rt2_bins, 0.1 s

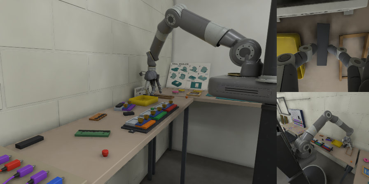R 696 -151 841, 7 -2 -100, 8 -100 3, 22, tips 0 -25 176, 30 110 169, 0 21 178, -30 108 170. Base. Camera -129 963 1085, 64 -75 -17, -76 -65 1

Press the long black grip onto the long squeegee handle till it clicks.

0 128 128 128 128 128 128 242 128 128 128 128 128 128 128 128 128 128 128 128 128 128 128
